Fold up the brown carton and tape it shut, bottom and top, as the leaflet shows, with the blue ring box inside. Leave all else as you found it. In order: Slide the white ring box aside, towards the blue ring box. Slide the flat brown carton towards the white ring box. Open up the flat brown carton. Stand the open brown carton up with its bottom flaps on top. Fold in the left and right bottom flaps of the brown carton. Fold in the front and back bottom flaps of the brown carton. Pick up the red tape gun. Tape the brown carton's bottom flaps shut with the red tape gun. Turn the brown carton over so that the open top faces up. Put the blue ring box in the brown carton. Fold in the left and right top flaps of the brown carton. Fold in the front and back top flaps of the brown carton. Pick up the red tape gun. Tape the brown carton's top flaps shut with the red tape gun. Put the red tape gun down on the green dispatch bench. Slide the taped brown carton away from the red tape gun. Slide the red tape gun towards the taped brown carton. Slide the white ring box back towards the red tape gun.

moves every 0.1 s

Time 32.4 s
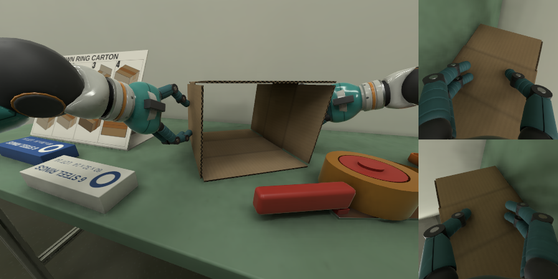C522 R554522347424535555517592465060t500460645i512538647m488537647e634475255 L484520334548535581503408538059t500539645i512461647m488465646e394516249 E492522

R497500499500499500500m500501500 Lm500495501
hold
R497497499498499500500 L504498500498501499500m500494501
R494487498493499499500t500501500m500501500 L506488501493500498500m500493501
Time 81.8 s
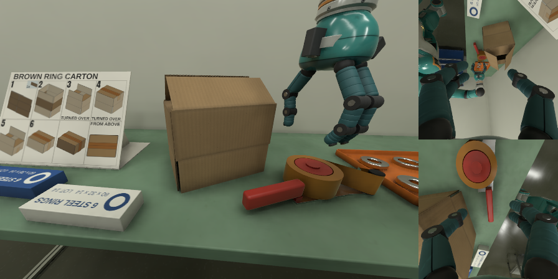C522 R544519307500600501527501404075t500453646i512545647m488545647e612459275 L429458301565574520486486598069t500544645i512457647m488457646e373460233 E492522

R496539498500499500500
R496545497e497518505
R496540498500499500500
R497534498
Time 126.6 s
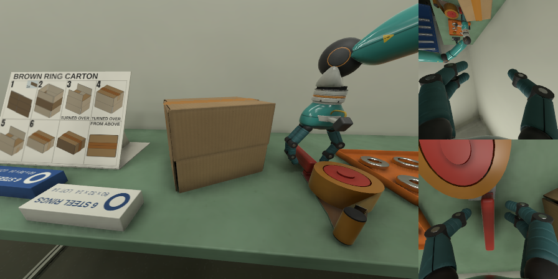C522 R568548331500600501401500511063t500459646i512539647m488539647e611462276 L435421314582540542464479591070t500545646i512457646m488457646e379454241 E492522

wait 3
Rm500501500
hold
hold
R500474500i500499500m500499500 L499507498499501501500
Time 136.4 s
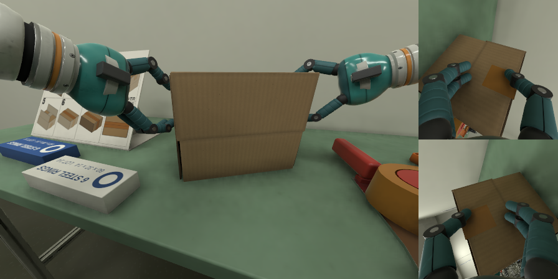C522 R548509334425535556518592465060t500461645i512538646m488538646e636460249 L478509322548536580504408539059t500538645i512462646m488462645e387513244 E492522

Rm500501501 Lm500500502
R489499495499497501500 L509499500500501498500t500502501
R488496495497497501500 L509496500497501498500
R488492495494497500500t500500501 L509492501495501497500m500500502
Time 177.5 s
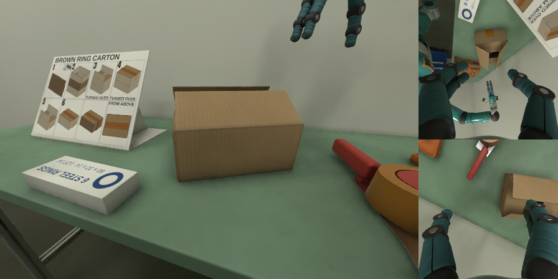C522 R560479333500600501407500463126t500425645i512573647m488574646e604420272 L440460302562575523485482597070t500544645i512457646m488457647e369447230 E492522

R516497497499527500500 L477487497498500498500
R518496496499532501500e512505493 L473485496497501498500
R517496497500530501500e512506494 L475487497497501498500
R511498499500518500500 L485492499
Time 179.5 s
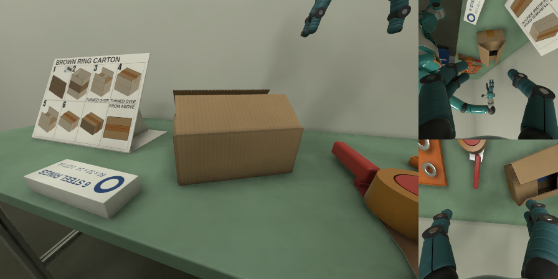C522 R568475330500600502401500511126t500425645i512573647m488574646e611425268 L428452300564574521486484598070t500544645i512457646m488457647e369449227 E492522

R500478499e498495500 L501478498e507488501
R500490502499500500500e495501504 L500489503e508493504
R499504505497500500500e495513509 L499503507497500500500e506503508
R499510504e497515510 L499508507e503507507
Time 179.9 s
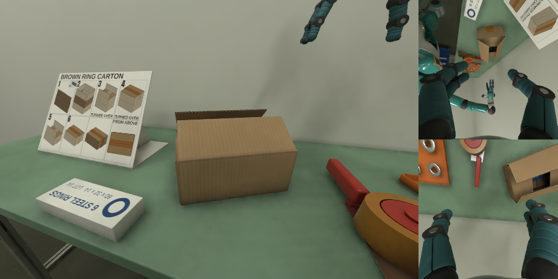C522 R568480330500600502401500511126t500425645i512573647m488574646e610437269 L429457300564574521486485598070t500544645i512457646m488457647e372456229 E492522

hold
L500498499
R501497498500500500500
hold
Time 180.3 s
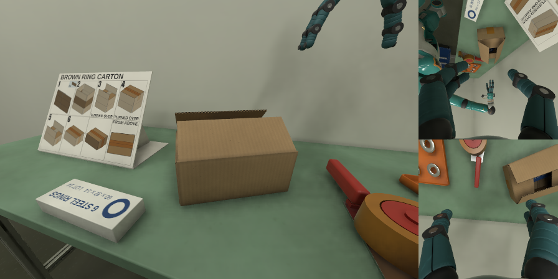C522 R568482331500600501401500511126t500425645i512573647m488574646e609439270 L428458300564574520486486598070t500544645i512457646m488457647e372457230 E492522

R500500501 B499503496
B496510486
B493518474
B491525465
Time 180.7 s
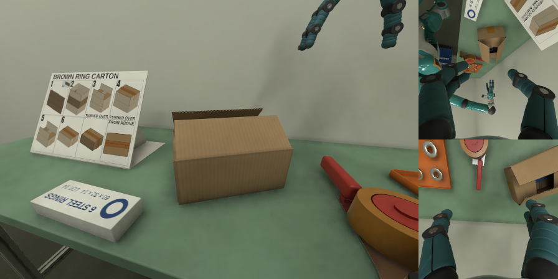C522 R568482331500600500401500511126t500425645i512573647m488574646e609439270 L429458300564574520486486598070t500544645i512457646m488457647e372457229 E492522

B489529460
B489530457
B490528459
B491524465
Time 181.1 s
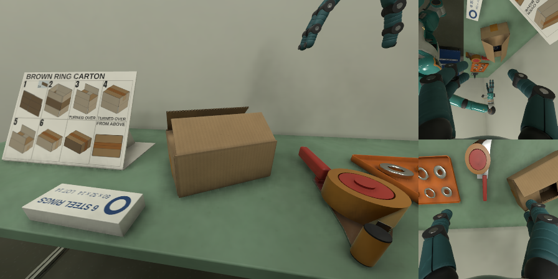C522 R568482331500600500401500511126t500425645i512573647m488574646e610439270 L428458300564574520486486598070t500544645i512457646m488457647e372457230 E492522

B493517475
B496509486
hold
hold
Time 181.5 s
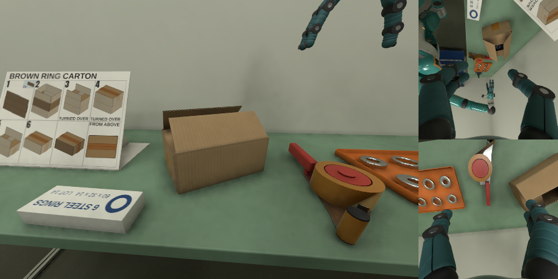C522 R568481331500600501401500511126t500425645i512573647m488574646e610439270 L428458300564574520486486598070t500544645i512457646m488457647e373457230 E492522

hold
hold
hold
hold
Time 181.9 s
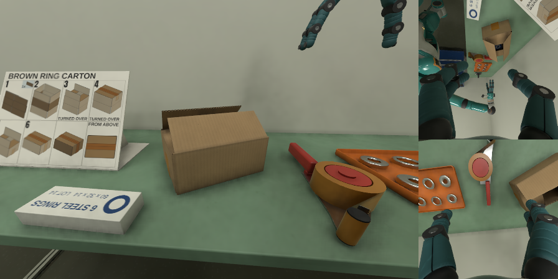C522 R568482331500600500401500511126t500425645i512573647m488574646e609439270 L428458300564574520486486598070t500544645i512457646m488457647e372457230 E492522

hold
hold
R500521500t500509500i500491500m500491500
R500544500t500513500i500488500m500488500
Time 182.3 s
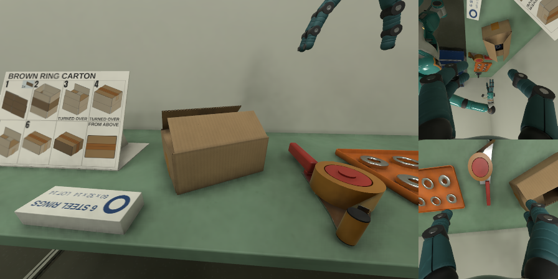C522 R568485331500600501401500511126t500427645i512571647m488572647e610440270 L428458300564574520486486598070t500544645i512457646m488457647e372457230 E492522

R501554501t500512500i500489500m500489500
R501553501t500509500i500489500m500489500
R501553501t500506500i500489500m500489500
R501550500t500506500i500489500m500489500
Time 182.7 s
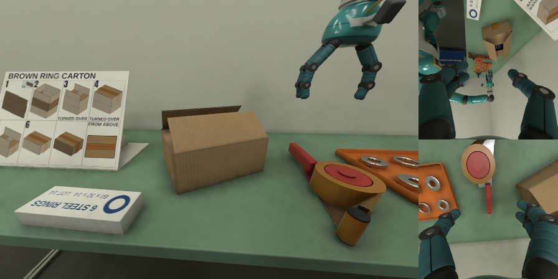C522 R569509331500600500401500511098t500441646i512556647m488556647e613449271 L428458300564574520486486598070t500544645i512457646m488457647e372457230 E492522

R500531500t500506500i500490500m500489500
Rt500507500i500496500m500496500
Rt500507500i500496500m500496500
Rt500500501
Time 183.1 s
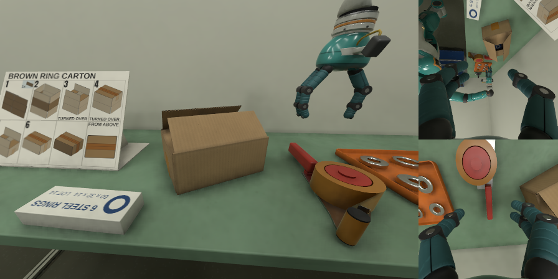C522 R569517331500600500401500511082t500449646i512548647m488548647e614451271 L428458300564574520486486598070t500544645i512457646m488457647e372457230 E492522

R500500500t500510500i500487499m500487499
Rt500503500i500499500m500498500
R500501500t500502499i500501500
R500501501t500499499i500505500m500505500
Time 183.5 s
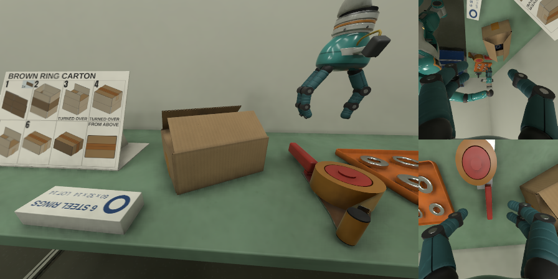C522 R569517331500600500401500511072t500453646i512543647m488543647e614452271 L428458300564574520486486598070t500544645i512457646m488457647e372457230 E492522

R500501501
hold
hold
R500520500
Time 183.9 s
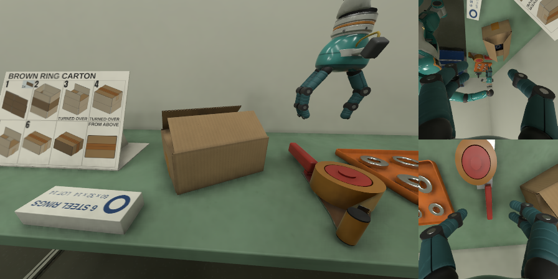C522 R569518331500600501401500511075t500453645i512545647m488546647e614452272 L428458300564574520486486598070t500544645i512457646m488457647e372457230 E492522

R499540501500499500500e498512505
R499548501
R499543502500500500500
R500538501
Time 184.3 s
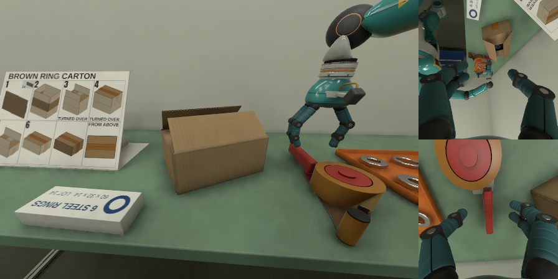C522 R568536331500600500401500510075t500453645i512545647m488546647e613459274 L428458300564574520486486598070t500544645i512457646m488457647e372457230 E492522

R500530500
R500527500
R500525500
R500516500
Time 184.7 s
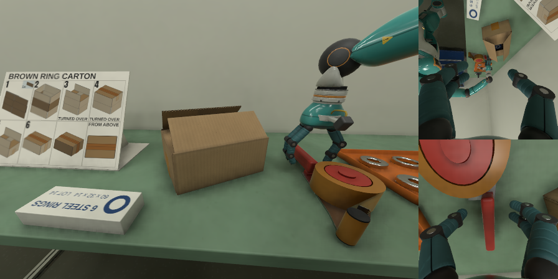C522 R568549331500600500401500510075t500453645i512545647m488546647e611464276 L428458300564574520486486598070t500544645i512457646m488457647e372457230 E492522

hold
hold
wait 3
Rt500506500i500495500m500495500
hold
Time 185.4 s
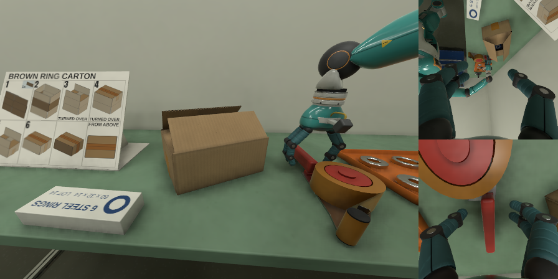C522 R568550331500600500401500510075t500453645i512545647m488545647e611465276 L428458300564574520486486598070t500544645i512457646m488457647e372457230 E492522

Rt500506500i500495500m500495500
Rt500505500i500495500m500495500
Rt500505500i500495500m500495500
Rt500505500i500495500m500495500
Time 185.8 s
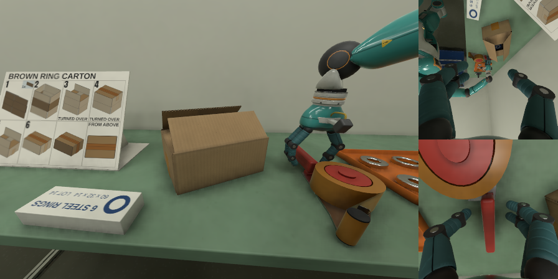C522 R568550331500600500401500510060t500461645i512538647m488539647e611465276 L428458300564574520486486598070t500544645i512457646m488457647e372457230 E492522

Rt500505500i500495500m500495500
Rt500505500i500495500m500495500
Rt500504500i500495500m500495500
Rt500504500i500495500m500495500
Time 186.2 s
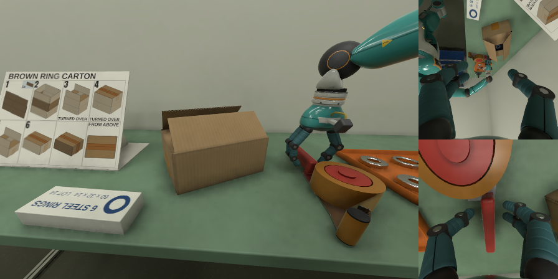C522 R568550331500600500401500510049t500467645i512533647m488533647e611465276 L428458300564574520486486598070t500544645i512457646m488457647e372457230 E492522

Rt500504500i500495500m500495500
Rt500504500i500495500m500495500
Rt500504500i500495500m500495500
Rt500504500i500495500m500495500
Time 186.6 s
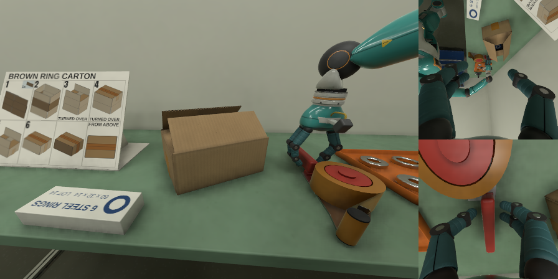C522 R568550331500600500401500510038t500472645i512527647m488527647e611465276 L428458300564574520486486598070t500544645i512457646m488457647e372457230 E492522

Rt500504500i500495500m500495500
Rt500504500i500495500m500495500
Rt500504500i500495500m500495500
Rt500504500i500495500m500495500
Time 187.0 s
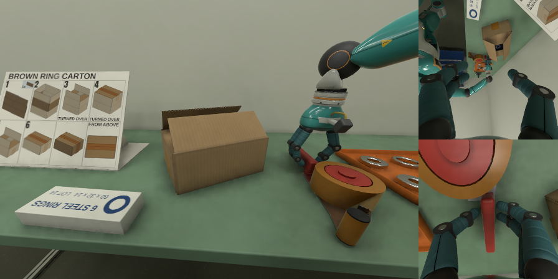C522 R568550331500600500401500510028t500476645i512522647m488522647e611465276 L428458300564574520486486598070t500544645i512457646m488457647e372457230 E492522

Rt500504500i500495500m500495500
Rt500504500i500495500m500495500
Rt500504500i500495500m500495500
Rt500504501i500500499m500498500
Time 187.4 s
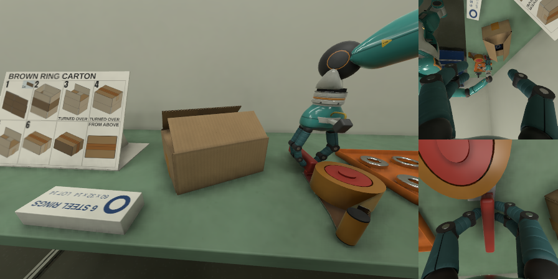C522 R568550331500600500401500510019t500481646i512517647m488517647e611465276 L428458300564574520486486598070t500544645i512457646m488457647e372457230 E492522

Rt500511496i500491497m500491497
Rt500523489i500481492m500481492
Rt500532481i500473487m500473487
Rt500530482
Rt500531482i500473487m500473487
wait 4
R497492508504499506500
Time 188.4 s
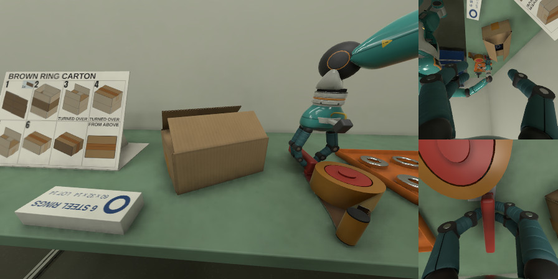C522 R568550331500600500401500510015t500483645i512516646m488516646e612465276 L428458300564574520486486598070t500544645i512457646m488457647e372457230 E492522

R494485517508499513500
R495482522510500515500
R498482523511500515500
R501482524512500515500
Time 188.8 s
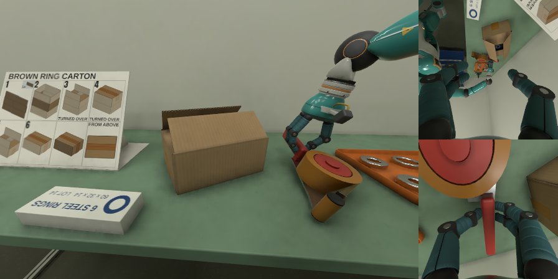C522 R566543340479597514403478508015t500484645i512516646m488516646e617465272 L428458300564574520486486598070t500544645i512457646m488457647e372457230 E492522

R504482525512501515500
R507483526512502514500
R510484526513502513500
R513485526514502513500
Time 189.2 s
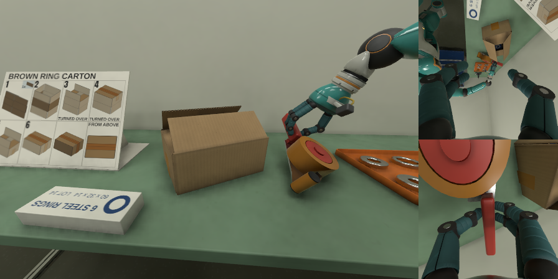C522 R568536352460586532410457503015t500484645i512516646m488516646e621468267 L428458300564574520486486598070t500544645i512457646m488457647e372457230 E492522

R514486526514503513500
R515488525514504512500
R517489524514504511500
R518490522515505510500
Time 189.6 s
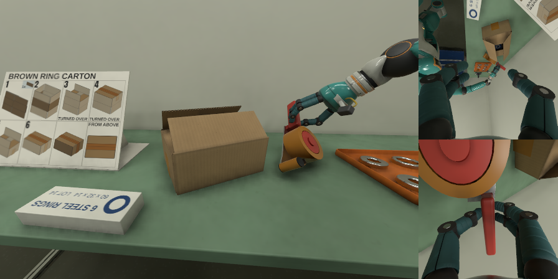C522 R574530364448568551420441496015t500483645i512516646m488516646e625474264 L428458300564574520486486598070t500544645i512457646m488457647e372457230 E492522

R516491519514505509500
R510495512508503505500
R503498504503501502500
hold
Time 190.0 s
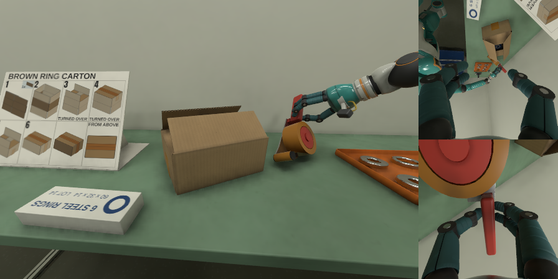C522 R579528370445556562424435491015t500483645i512516646m488516646e626479262 L428458300564574520486486598070t500544645i512457646m488457647e372457230 E492522

hold
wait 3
R500501499
hold
hold
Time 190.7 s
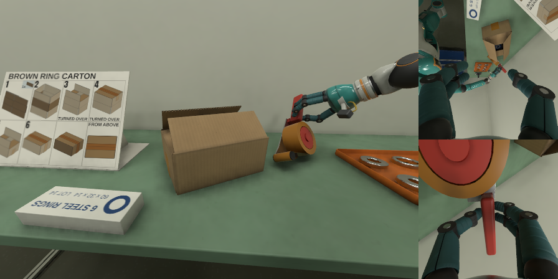C522 R579528370445555562425435491015t500483645i512516646m488516646e626479262 L428458300564574520486486598070t500544645i512457646m488457647e372457230 E492522

R500500500499501501500
R500500501501502501500
R502498503504504502500
R504497506507506504500
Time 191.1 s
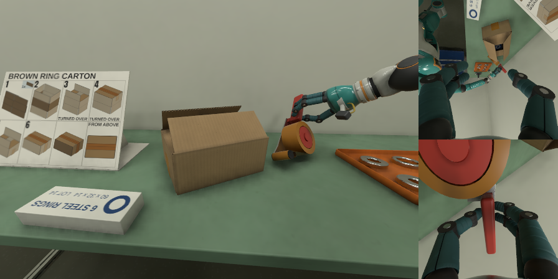C522 R579527371447552567426433492015t500483645i512516646m488516646e626479261 L428458300564574520486486598070t500544645i512457646m488457647e372457230 E492522

R504495507510508506500e505514491
R503492507513510506500e506520489
R504487506516511506500e506523487
R503483503516510506500e504522487
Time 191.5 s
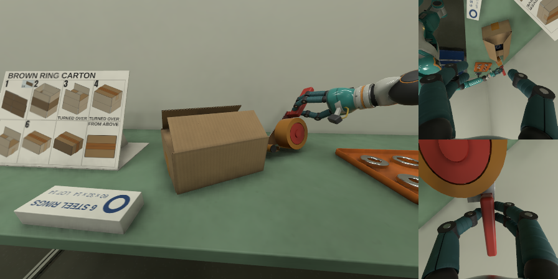C522 R581524374453535581430430489015t500483645i512515646m488516646e629487257 L428458300564574520486486598070t500544645i512457646m488457647e372457230 E492522

R501482500514507505500
R499482498512505504500
R498485496510504504500e504492498
R497483495510503503500e505482500
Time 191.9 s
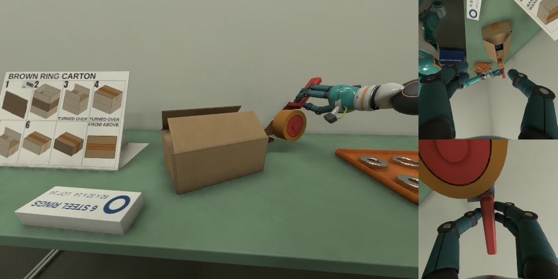C522 R581515373460513590433428481015t500483645i512515646m488516646e630490253 L428458300564574520486486598070t500544645i512457646m488457647e372457230 E492522

R496481494510502503500e504484500
R497482492509502503500e503489498
R498486492507501502500e502494497
R499491495504500501500e501498498
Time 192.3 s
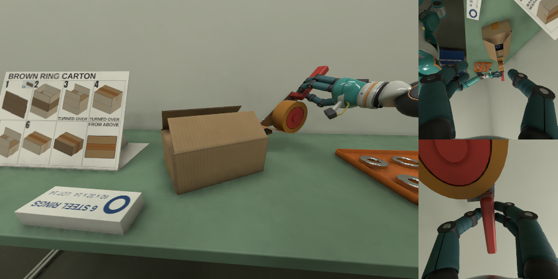C522 R580508371461501592435429473015t500483645i512515646m488516646e632484252 L428458300564574520486486598070t500544645i512457646m488457647e372457229 E492522

R499498498501500501500e500501500
Re500501501
hold
hold
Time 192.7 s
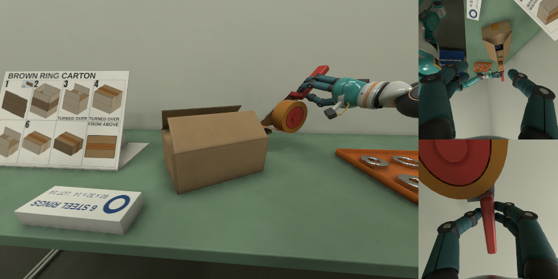C522 R579508370461500592435429473015t500483645i512515646m488516646e632484252 L428458300564574520486486598070t500544645i512457646m488457647e372457230 E492522

hold
hold
R500498500
R500495500501500501500
hold
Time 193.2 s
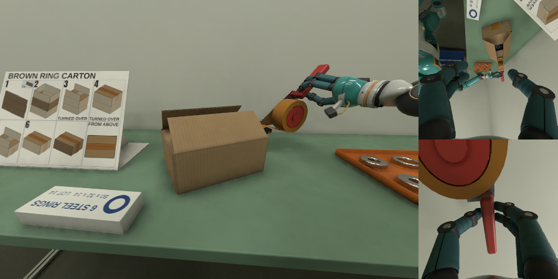C522 R580507370461500592435429472015t500483645i512515646m488516646e632484252 L428458300564574520486486598070t500544645i512457646m488457647e372457230 E492522

hold
hold
R500498500 L500499499
R500496500i500474488m500472486 L500498499
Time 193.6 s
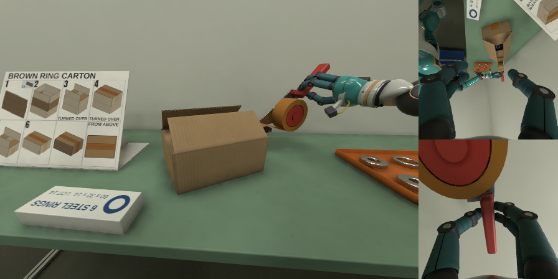C522 R580507370461499592435429472015t500483645i512515646m488516646e632484252 L428458300564574520486486598070t500544645i512457646m488457647e372457230 E492522

R500496499e503495502 L500497499e498503503
R500497499e505495503 Le497507506
Re506497504 L500501500500500500500e496512509
Re505494502 L500494498e498511509
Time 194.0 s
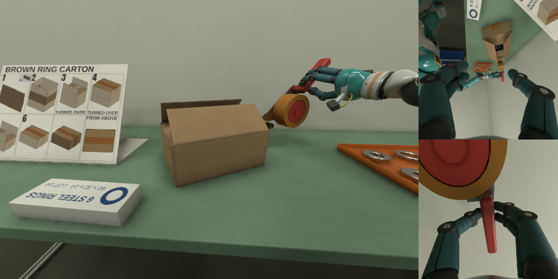C522 R580503370461500592435429473015t500483645i512515646m488516646e634478253 L428453300564574520486487598070t500544645i512457646m488457647e371455232 E492522

R500496499e504497502 Le499512511
Re503497501 Le500513513
R500502499e502500501 L500502500e501516516
Re502498500 L500498500e502512514
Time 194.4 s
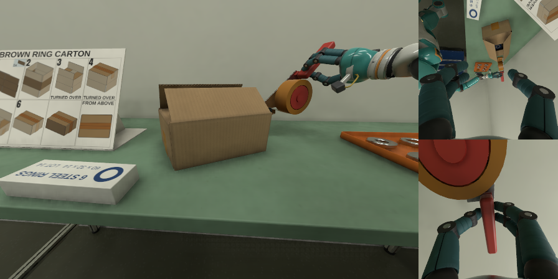C522 R579492371461500592435429473015t500483645i512515646m488516646e635467255 L428442301564574520486486598070t500544645i512457646m488457647e371451239 E492522

R500499500e500500500 Le503513514
Re500501500 L500500500e504515514
R500497500e499500499 L500500500e504510512
R500498500e499501499 Le502505508
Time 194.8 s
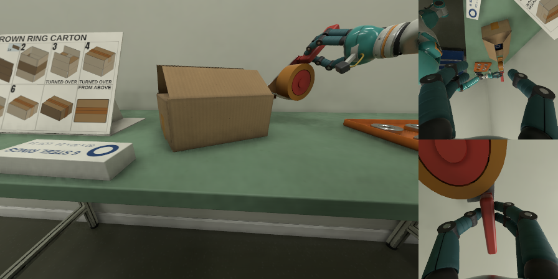C522 R579480373461499592435429472015t500483645i512515646m488516646e634455256 L428431302564574520486486598070t500544645i512457646m488457647e372445246 E492522

hold
hold
hold
hold
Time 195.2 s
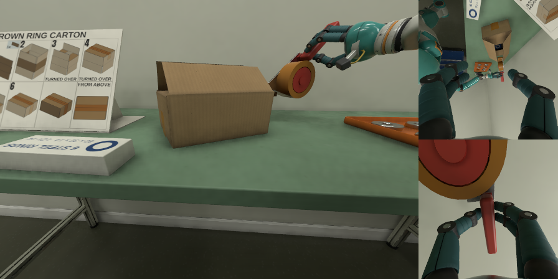C522 R579479373461499592435429472015t500483645i512515646m488516646e634455256 L428430302564574520486486598070t500544645i512457646m488457647e372445246 E492522

hold
L503503501499500500500
R500501499 L515513509498498500500
R500501499499500501500 L528525518496496501500
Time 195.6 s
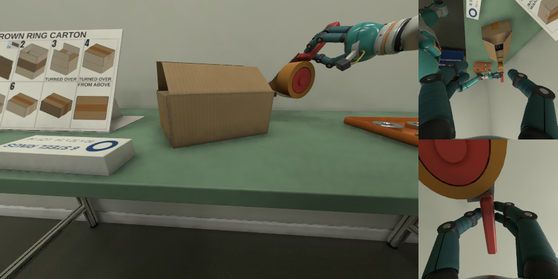C522 R579479373461499592435429472015t500483645i512515646m488516646e635455256 L431433304564574520484487598070t500544645i512457646m488457647e373446248 E492522

R500501500 L534530521495495501500
R500500500 L536531522495495501500
R499501499 L535531521495495501500
R499501499499500501500 L534530521495495501500
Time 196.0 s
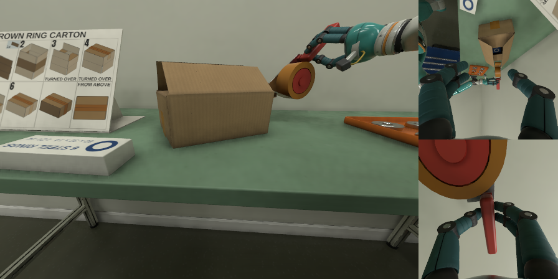C522 R579480372461500592435429473015t500483645i512515646m488516646e634455256 L446446314561577518477495597070t500544645i512457646m488457647e377450257 E492522

R500501499 L534530521495494501500
R500500499499499501500 L535530521496494501500
L535530521496495501500
R500500499 L534529521495495501500
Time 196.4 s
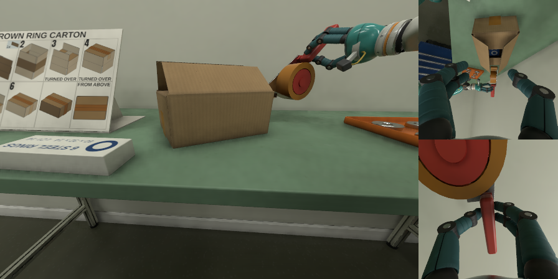C522 R579481372460501592436428473015t500483645i512515646m488516646e635455256 L462459323558579517470501595070t500544645i512457646m488457647e385454267 E492522

R500501499499500501500 L534530521495495501500
R500501499 L534530521496495501500
R500501499 L532532519497495500500
R500501499500499501500 L529535517497496500500
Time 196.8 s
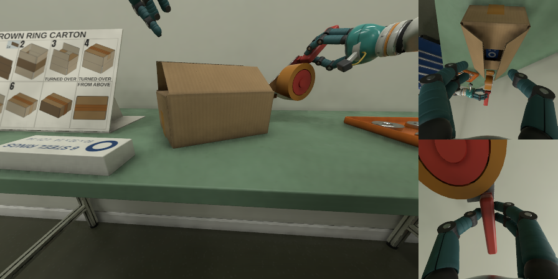C522 R579481372460501592436427474015t500483645i512515646m488516646e635454256 L477473332556581516463508592070t500544645i512457646m488457647e395458277 E492522

R499500499 L524539512
L518542508
L510542504
L504540501
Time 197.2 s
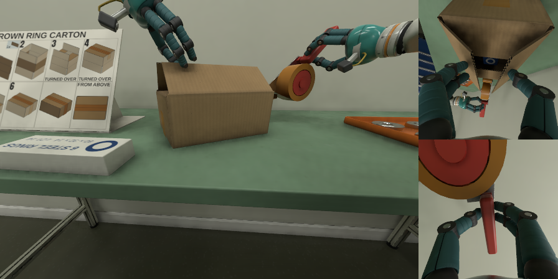C522 R579481372460501591437427473015t500483645i512515646m488516646e635455256 L485491337556582516461509592070t500544645i512457646m488457647e399467280 E492522

L501534500
L499528499
L499520499
L499513500
